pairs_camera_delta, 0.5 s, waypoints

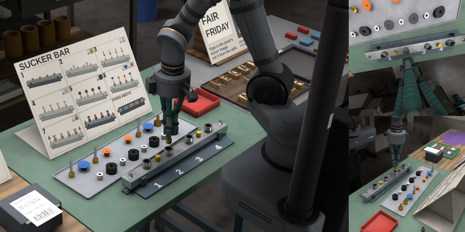R -15 45 1661, -5 85 53, 16 -52 84, 6. Camera 1046, 5 -85 -53

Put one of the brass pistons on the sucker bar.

position x=+0 y=+9 z=+5 rotation rx=-0.1 ry=+0.1 rz=-0.1 grip=-6
